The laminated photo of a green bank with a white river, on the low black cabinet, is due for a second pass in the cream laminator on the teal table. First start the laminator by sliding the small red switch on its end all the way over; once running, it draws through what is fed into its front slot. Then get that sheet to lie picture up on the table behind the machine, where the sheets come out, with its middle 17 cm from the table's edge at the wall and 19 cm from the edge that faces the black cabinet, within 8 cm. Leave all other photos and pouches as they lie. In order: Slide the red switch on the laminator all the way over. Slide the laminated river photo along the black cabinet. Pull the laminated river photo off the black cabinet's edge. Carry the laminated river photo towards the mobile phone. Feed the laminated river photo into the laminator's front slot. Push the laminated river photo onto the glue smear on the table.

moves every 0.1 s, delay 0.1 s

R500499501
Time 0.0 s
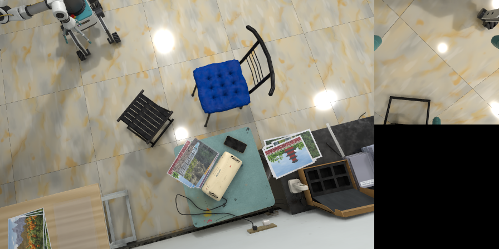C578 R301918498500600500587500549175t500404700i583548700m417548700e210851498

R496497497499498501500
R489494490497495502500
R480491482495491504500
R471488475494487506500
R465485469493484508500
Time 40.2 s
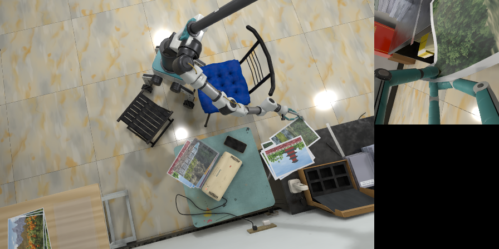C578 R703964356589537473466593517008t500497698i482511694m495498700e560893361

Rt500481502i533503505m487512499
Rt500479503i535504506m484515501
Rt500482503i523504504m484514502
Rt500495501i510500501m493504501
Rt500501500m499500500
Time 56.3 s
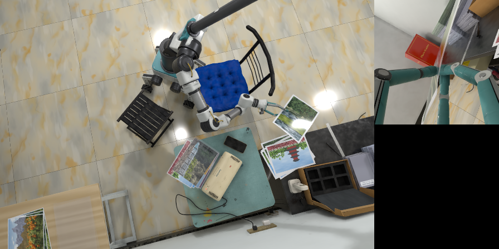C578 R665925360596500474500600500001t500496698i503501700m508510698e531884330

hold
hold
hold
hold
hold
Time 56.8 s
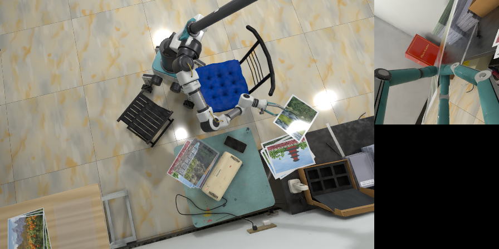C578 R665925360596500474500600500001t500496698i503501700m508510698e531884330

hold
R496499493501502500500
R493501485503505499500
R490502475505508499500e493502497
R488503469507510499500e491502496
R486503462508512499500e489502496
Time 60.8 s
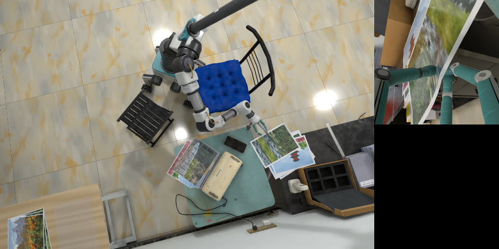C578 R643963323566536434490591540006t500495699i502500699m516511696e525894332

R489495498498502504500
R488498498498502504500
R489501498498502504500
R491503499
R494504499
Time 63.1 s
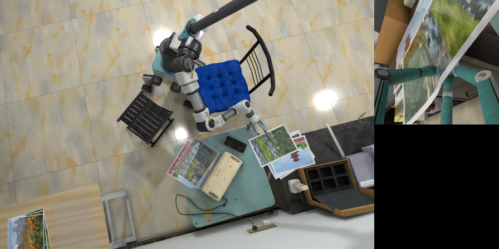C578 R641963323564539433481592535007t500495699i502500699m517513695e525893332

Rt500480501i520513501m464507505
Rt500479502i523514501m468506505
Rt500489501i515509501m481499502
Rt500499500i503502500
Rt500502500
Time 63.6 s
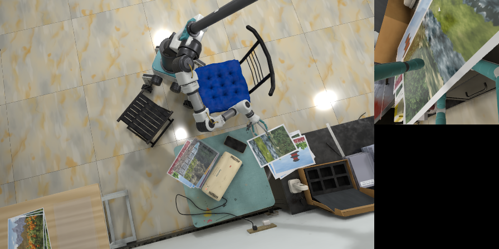C578 R641963323564539433481592535042t500471699i524514699m481517699e525893332

Rm499499500
Ri499499500
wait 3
R499499501
R499500501
R499502501
R500503501
R500503500
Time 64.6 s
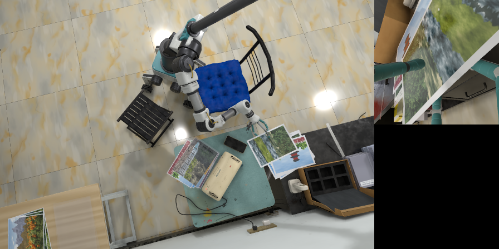C578 R641964323564539433481592535040t500473699i523513699m478513699e525893332

R500502500
R499501500
R498501503500499500500
R495500507500497501500
R490499513500495502500
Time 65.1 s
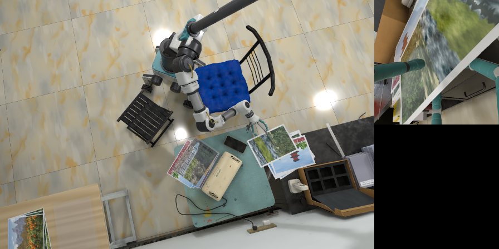C578 R641965323564539433481592535040t500473699i523513699m478513699e525894332

R486498518500493503500
R484498523500492504500e490494493
R482498524500492505500e490493492
R480498524500491505500e489493492
R478498523499490504500e485493491
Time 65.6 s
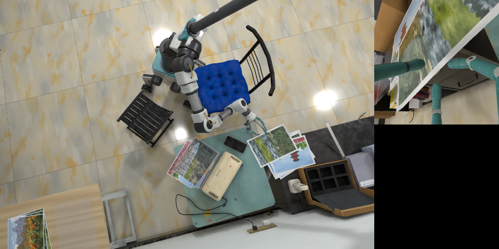C578 R637966329567541439475591534040t500473699i523513699m478513699e521892330

R472498517498489503500
R465498509497487502500
R457498499496486501500
R450497490494484500500
R447496484493483499500
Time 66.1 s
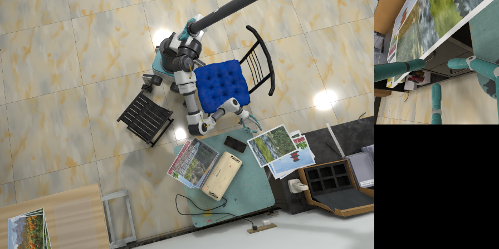C578 R625966337574544449465590526040t500473699i523513699m478513699e511888324

R447496479493484498500
R452498475494486498500
R459499471494488497500e460476491
R466500468494491496500
R471500465494492495500
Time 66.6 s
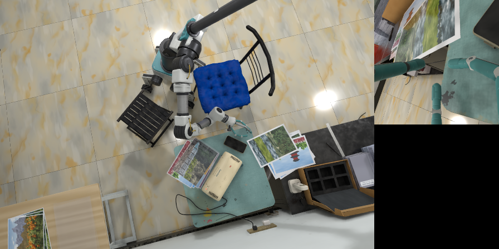C578 R606965329584538462463592511040t500473699i523513699m478513699e489878318

R475500467495494496500
R479500470496495496500
R484500478497496497500
R491499487
hold
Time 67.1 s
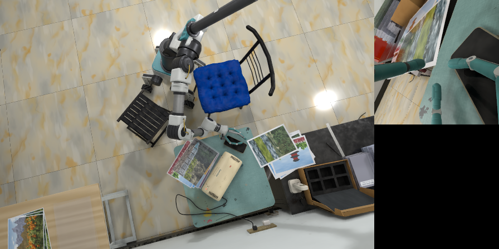C578 R597965317589530467468595501040t500473699i523513699m478513699e480873317

R499498499
hold
hold
R502500499
R505501496499501499500
R510502492
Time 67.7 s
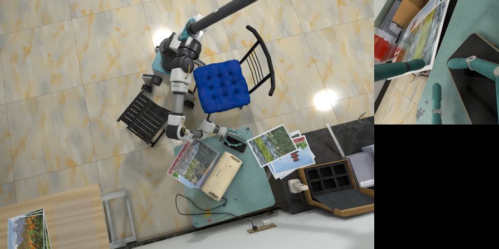C578 R596965315590529468469595500040t500473699i523513699m478513699e479872317

R515502489
R519501485499500499500
R522500483e518505500
R524499482
R524498481
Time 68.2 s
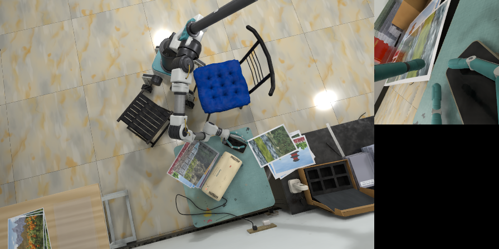C578 R602966310590528467470596500040t500473699i523513699m478513699e484875317

R524498481
R524498480
R524498480
R523497482
R520497484
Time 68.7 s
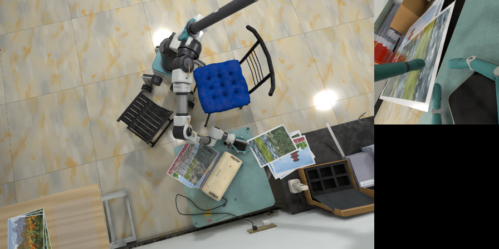C578 R612966302590527467471596499040t500473699i523513699m478513699e490876317

R517497486
R514497490
R511496492
hold
R503497498
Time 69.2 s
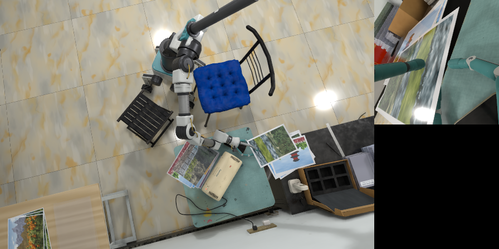C578 R619966296590528467471596499040t500473699i523513699m478513699e494877318

hold
hold
hold
R500498501t500514500i487493500m513493500
Rt500516499
Rt500517498i487492499m514492499
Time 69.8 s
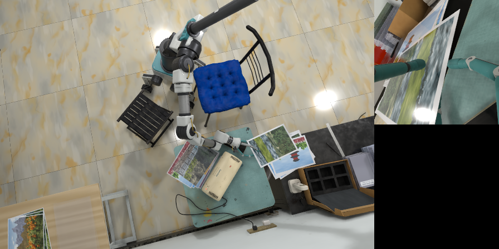C578 R620966296590528467470596499032t500478699i519511699m481511700e495877318

Rt500517496i490494498m510494498
Rt500516496
Ri495496499
hold
hold
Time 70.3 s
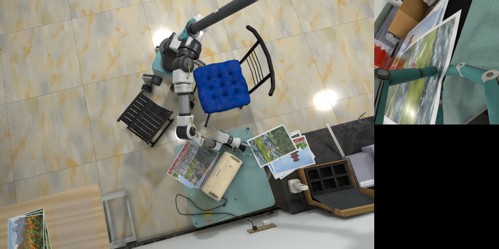C578 R620966296590528467471596499003t500496698i506508700m494507699e495877318

hold
R496494499501501496500
R493489498502501492500e502501501
R490481497502501489500
R488473497502501487500
R488464496501502487500
R488456496501502487500
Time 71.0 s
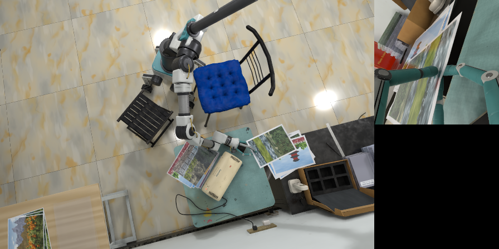C578 R617961295592519466480598502003t500496698i506508700m494507699e493876318

R490446497500502489500
R491439497499502492500
R492435498498502494500
R493433498498502495500
R493435499498502496500
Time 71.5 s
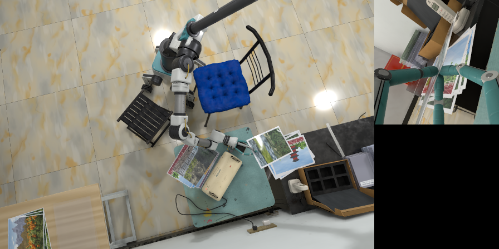C578 R614942293593508464493600503003t500496698i506508700m494508699e483869316

R491436499499503496500
R487442498499505496500
R480450497499507496500
R472461496498511497500
R464472495499515498500
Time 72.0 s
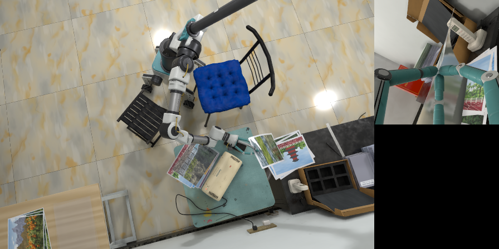C578 R609916291591502458498600501004t500496698i506508700m494508699e471860316

R456482495499518499500
R451490494499521499500
R448494493499522499500
R447496492500523500500
R447496492500523500500
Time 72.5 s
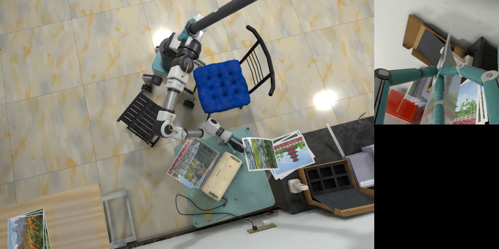C578 R591908287578500438500600500004t500496698i506508700m494508699e462856318

R447496492500523500500
R447497492499524500500
R447496492499524500500
R448496492499524500500
R448496492500523500500
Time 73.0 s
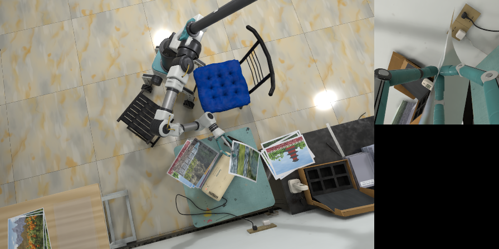C578 R571907283558500418500600500003t500496698i506508700m495509699e459854319

R451496492500522499500
R454496492500521500500
R461496493499518500500
R467497494499515500500
R478497497500510500500
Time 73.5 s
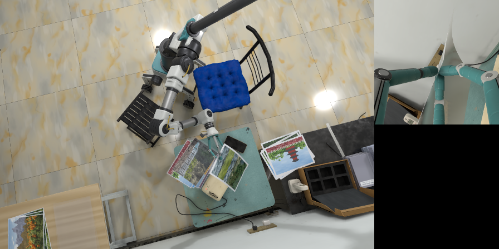C578 R549906278531500405500600500003t500496698i506508700m495509699e458854319

hold
hold
hold
hold
hold
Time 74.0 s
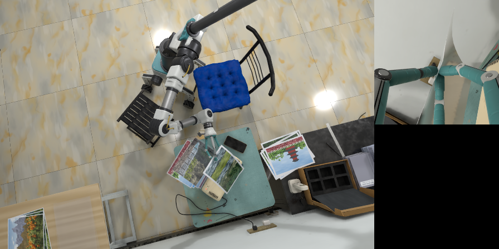C578 R542906276521501402500600501003t500496698i506508700m495509699e458854319

hold
hold
hold
hold
hold
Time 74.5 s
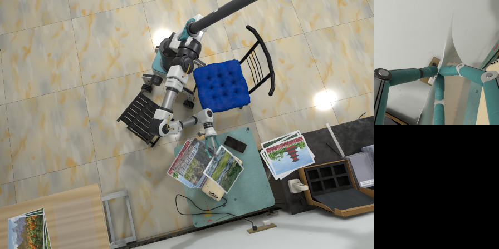C578 R542906276520501402500600501003t500496698i506508700m495509699e458854319

hold
hold
hold
hold
hold
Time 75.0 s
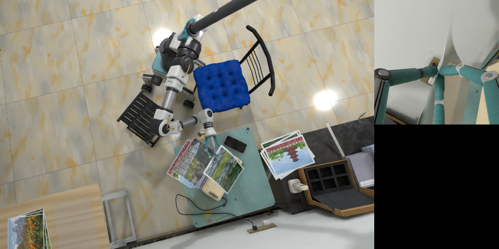C578 R542906276520501402500600501003t500496698i506508700m495509699e458854319

hold
hold
B497500500
B488500500
R499498501499500499500 B474501500
B461502500
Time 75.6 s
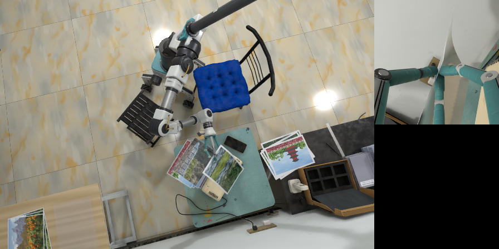C578 R540906277520501402499600501003t500496698i506508700m495509699e456854320

B451502500
B444502501
B439502501
B438502500
B440502500
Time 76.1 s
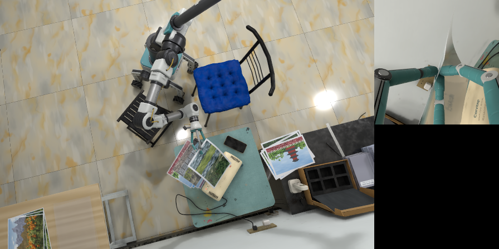C578 R516906288521500402500600500003t500496698i506508700m495509699e432854331

B446502500
B455502500
B466502500
B478501500
hold
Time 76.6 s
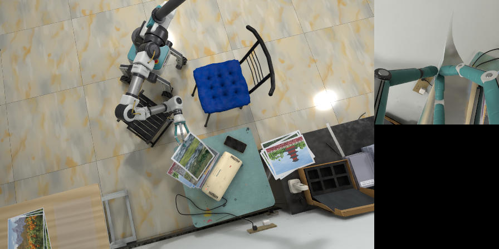C578 R491906299521500402500600500003t500496698i506508700m495509699e408854341

hold
hold
hold
hold
hold
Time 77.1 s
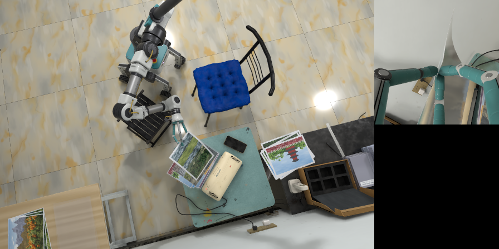C578 R489906300521500402500600500003t500496698i506508700m495509699e406854342

hold
hold
hold
hold
hold
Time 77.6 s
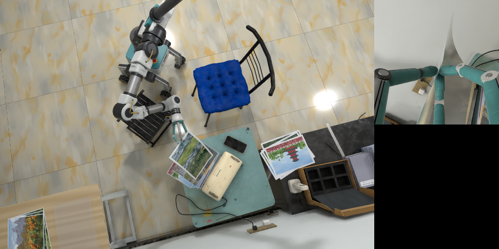C578 R489906300521500402500600500003t500496698i506508700m495509699e406854342

hold
hold
hold
hold
hold
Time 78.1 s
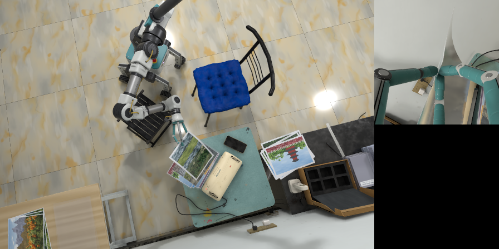C578 R489906300521500402500600500003t500496698i506508700m495509699e406854342

hold
hold
hold
hold
hold
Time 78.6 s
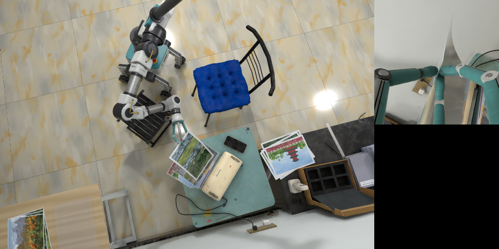C578 R489906300521500402500600500003t500496698i506508700m495509699e406854342

hold
hold
hold
hold
hold
hold
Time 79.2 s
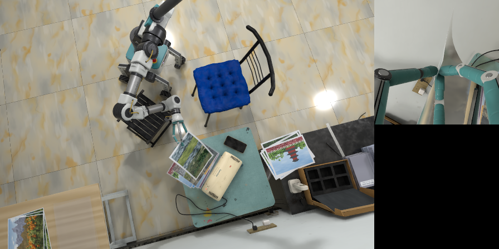C578 R489906300521500402500600500003t500496698i506508700m495509699e406854342

hold
hold
R499500501500500499500
R499502501500499498500
R499505502499499497500
R498507502499499496500
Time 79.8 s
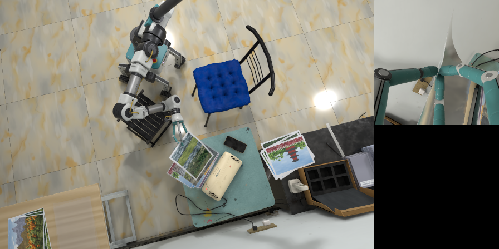C578 R489906300521500402501600500003t500496698i506508700m495509699e406854342

R498509503499499495500
R498511503499498494500
R498512503499498494500
R498514502499498494500
R497514503499499494500
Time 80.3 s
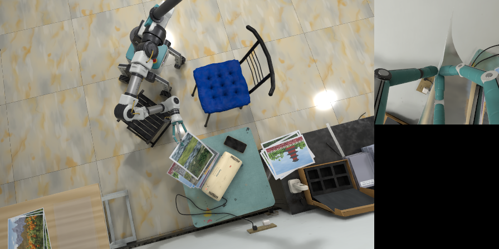C578 R489911300523497403508600499003t500496698i506508700m495509699e407857342

R497516503499499494500
R497516503499499495500
R497516503499499495500
R498515503500499496500
R498513503500499497500
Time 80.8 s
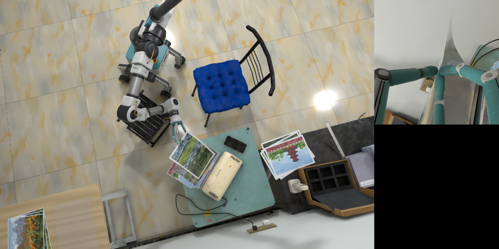C578 R488917301524494403515599498003t500496698i506508700m495509699e410861341

R498511502500499497500
R498509502
R498506502500500498500
hold
R499500501
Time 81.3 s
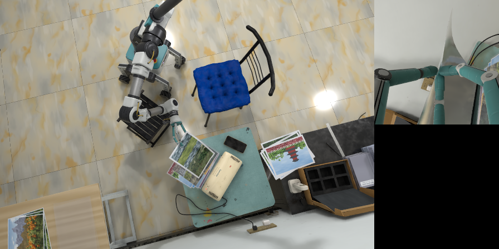C578 R487922302525493403519598498003t500496698i506508700m495509699e412864341

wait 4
R500498501
R501499500499500500500
R504500498
R507502496
R510503495
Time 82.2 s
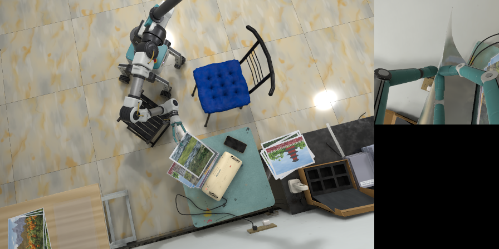C578 R487923302525493403519598498003t500496698i506508700m495509699e413864341

R512504494
R513504493
R513504492
R513504492
R512503493
